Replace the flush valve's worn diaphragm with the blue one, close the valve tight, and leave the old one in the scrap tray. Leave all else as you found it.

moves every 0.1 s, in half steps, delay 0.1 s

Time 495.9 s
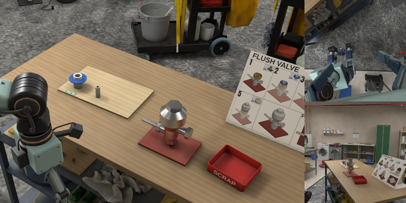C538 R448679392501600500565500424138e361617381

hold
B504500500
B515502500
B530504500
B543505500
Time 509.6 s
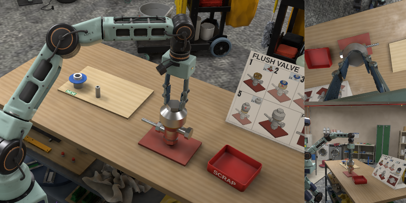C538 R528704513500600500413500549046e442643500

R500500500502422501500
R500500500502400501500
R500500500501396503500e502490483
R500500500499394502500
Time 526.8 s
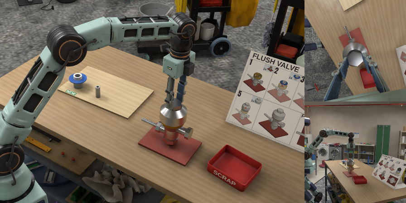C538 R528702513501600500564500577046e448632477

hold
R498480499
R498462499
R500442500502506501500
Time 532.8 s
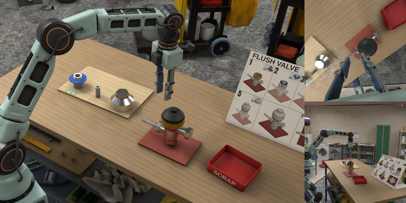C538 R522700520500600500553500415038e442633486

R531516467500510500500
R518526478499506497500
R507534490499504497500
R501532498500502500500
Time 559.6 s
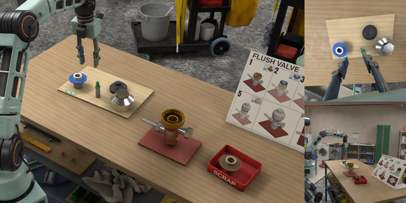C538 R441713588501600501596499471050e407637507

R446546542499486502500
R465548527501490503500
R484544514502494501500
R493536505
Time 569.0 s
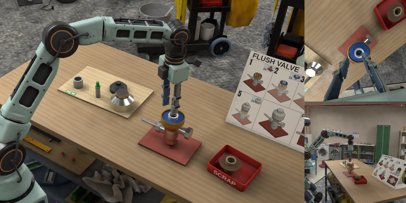C538 R522709518500600500553500415042e439632487

R425504565500480500500
R422506567500480500500
R423508568500480500500
R423510568499480502500e462496516
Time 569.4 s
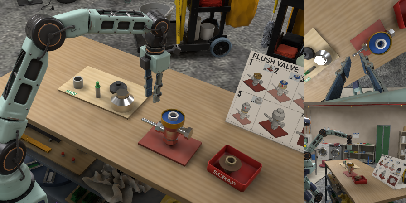C538 R503710535501600500567499425032e429628489

R423512568499480502500
R423512568500480500500
R423510568502478501500
R422510567501478503500
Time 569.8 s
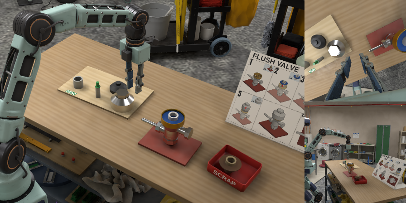C538 R488712548501600500576499435032e422628492

R424512566499480502500
R423512568500480500500
R423512568502480501500
R428514564502480501500
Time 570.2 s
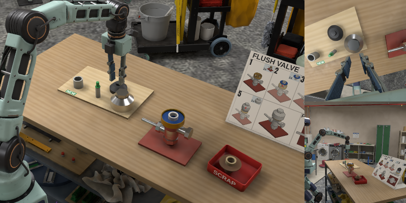C538 R471714563500600500586499449032e417630497

R435518559500482500500e476516528
R444518550500484500500
R455520538502488501500
R470520527502492501500
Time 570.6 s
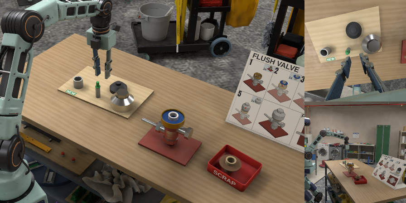C538 R457718575500600499592499460032e413633502

R480522517502494501500
R488518510
R496508503500500500500
hold
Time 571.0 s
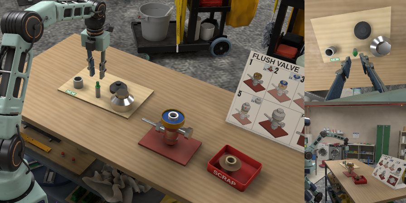C538 R453722579500600500593500463032e412634504

hold
R503516499
R503532499
R501534498
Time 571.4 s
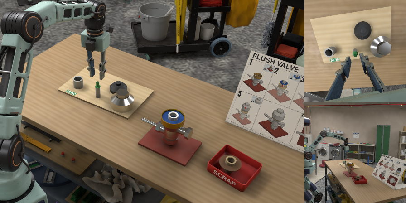C538 R454725578500600500593500463032e412635504

R500526500
R500520500
R500514500
R500506500
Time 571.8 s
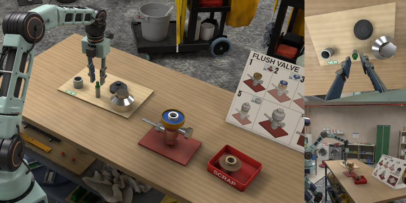C538 R454730579500600500593500463032e412636505

R500502500
R500500500500500500475
hold
hold
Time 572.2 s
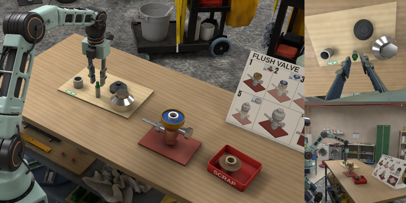C538 R454731578500600500593500463021e412636505

hold
hold
hold
hold
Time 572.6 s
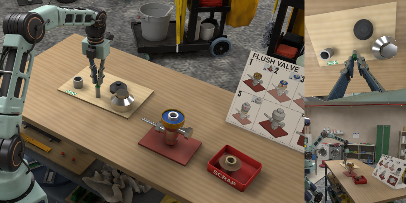C538 R454731578500600500593500463012e412636505

hold
R500482500
R500462500
R500442500500502500500
R500434500500504500500
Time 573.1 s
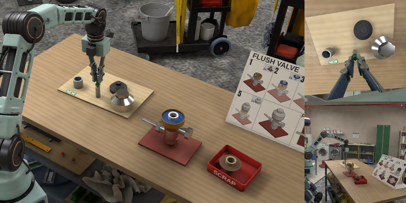C538 R454725578500600500593500463012e412634504

R504436497500506500500
R512446490500510500500
R529456475499512502500
R546462459499514502500
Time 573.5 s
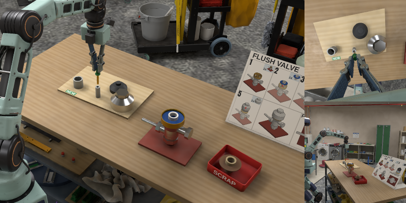C538 R456712577501600500590500457012e413632500

R566466442500518500500e513484475
R574470433500520500500
R577472432500520500500
R583476428498522499500
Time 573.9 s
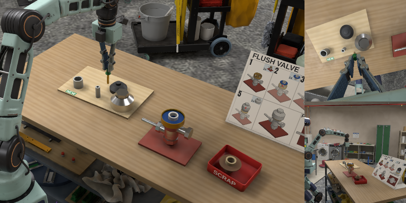C538 R472704562500600501583500444012e417628494

R583478428498522499500
R579480431500520500500
R581478427500520500500
R580478429498520499500
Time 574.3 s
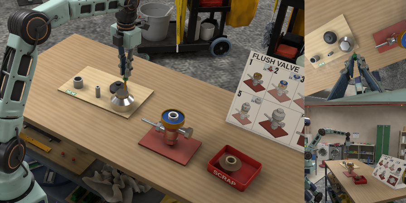C538 R488700548500600500574500432012e424627489

R579478431498520499500
R579478431500520500500
R581480427500522500500e539512495
R580482429498520499500e542518497
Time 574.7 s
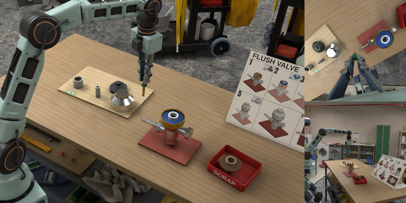C538 R508694530499600500560501420012e432629487

R577486434499518497500e547520493
R571490438501518498500e546520490
R560498446500516500500e542518493
R546506459498510499500e532514494
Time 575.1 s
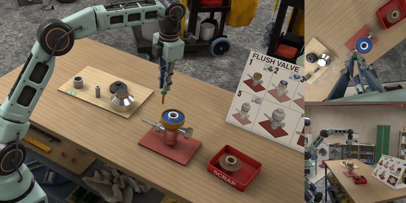C538 R523692518500600500550500413012e443633486

R529520475498506499500e518510496
R514528487e504504500
R505530496e496500503
R500524500e495498502
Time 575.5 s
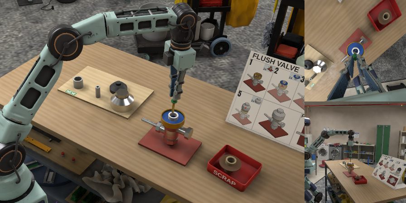C538 R528697513500600500547500412012e445635486

R500512500e496498500
Re497500501
R500500500
hold
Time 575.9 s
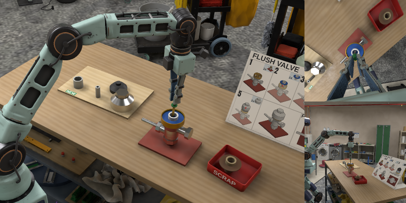C538 R528699513500600499547500412012e445635486

hold
R500504500
R500508500
R500512500
R500512500
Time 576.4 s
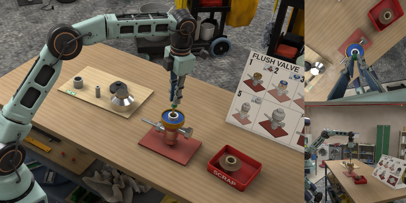C538 R528700513500600499547500412012e445635486

R500510500
R499510502
R499512502
R500512500
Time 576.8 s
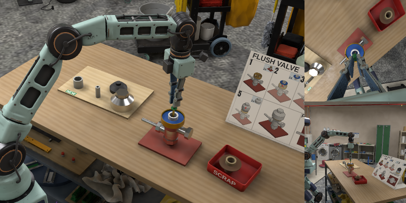C538 R528703513500600499547499412012e445635486

R500510500
R500510500
R500510500
R500510500
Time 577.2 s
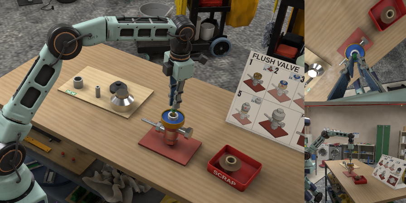C538 R528705513500600499547500412012e445635487

R498510499
R498512499
R500510500
R500510500
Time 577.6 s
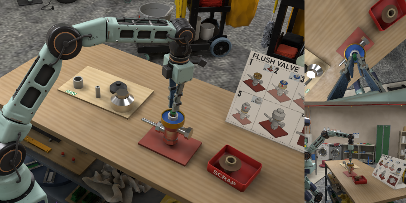C538 R528708513500600499547499412012e445635487

R501512498
R501512498
R500510500
R500510500
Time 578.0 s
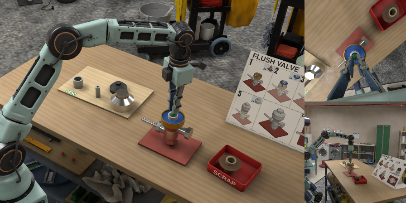C538 R528710513500600499547500412012e445635487

R500510500
R500510500
R500510500
R500510500
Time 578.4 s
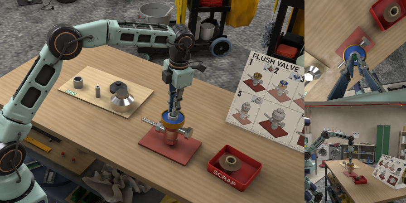C538 R528713513500600499547500412012e445635487

R500506500
hold
hold
R500500500
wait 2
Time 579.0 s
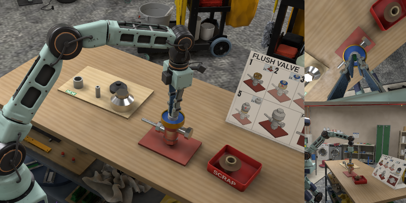C538 R528713513500600499547500412012e445635487

hold
R500500500500500500514
hold
hold
hold
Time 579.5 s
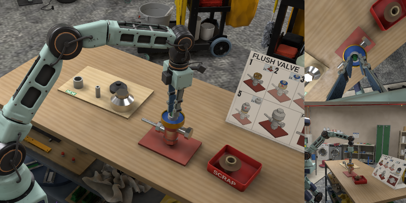C538 R528713513500600499547500412026e445635487

R500494500
R499478502
R496466507500498500500
R488468519502494501500
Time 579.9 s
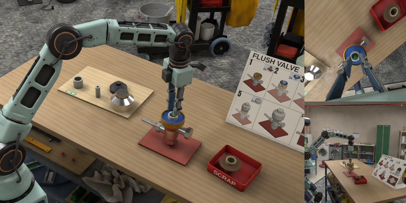C538 R528709513500600499547499412026e444635487

R476478537502490501516
R461492556500488500500
R451502571498486499500
R447512580500482500500
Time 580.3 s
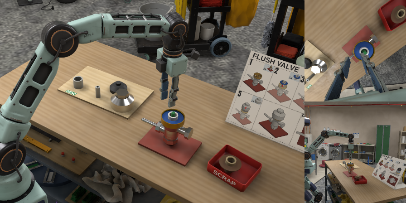C538 R520706525500600500555500417042e440634489

R444518581500482500500
R444522581500482500500
R445524584500482500500
R445526584500482500500
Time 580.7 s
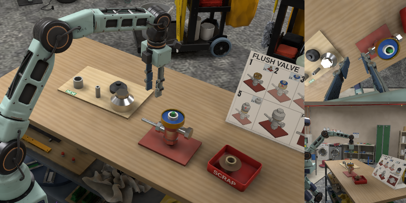C538 R506711546500600499568499426042e435635495

R443526583502482501500e479516536
R444524581502482501500
R445524584500480500500
R446524582500482500500
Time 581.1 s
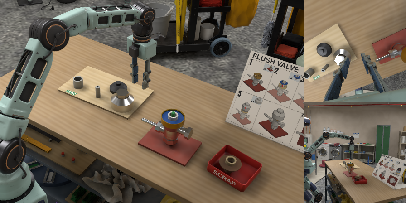C538 R495716561500600499576499436042e431639503

R443526583502482501500
R444526581502482501500
R447528579502482501500
R451530571502484501500
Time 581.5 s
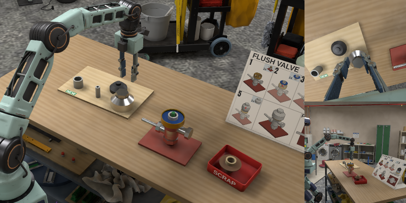C538 R483722580500600499585500447042e429647511

R459530562500486500500
R469528547501488498500
R477528535503492499500
R486524522502496501500
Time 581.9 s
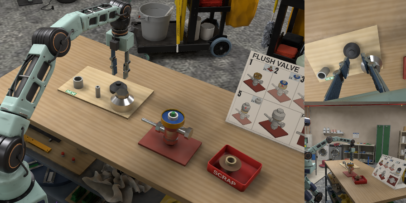C538 R475728591500600500589499454042e428655517

R494520511
R498512504
hold
hold
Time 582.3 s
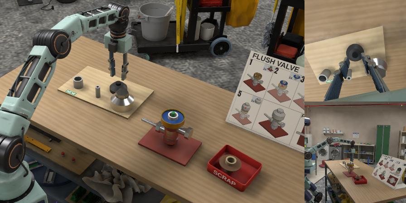C538 R474731592500600500589500455042e428656518

R500516500
R502530501
R502534501
R500528500
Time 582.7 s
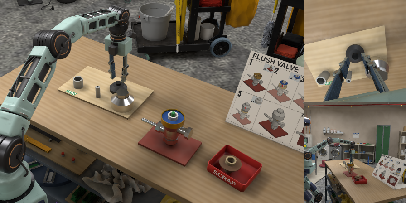C538 R475737592500600500589500455042e428657519

R498520499
R500512500
R500506500
hold
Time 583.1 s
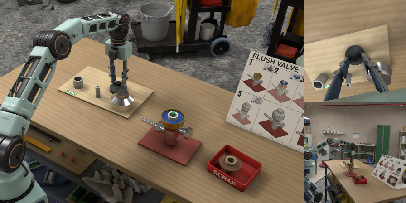C538 R474739592500600500589500455042e428658519

R500500500500500500472
hold
hold
hold
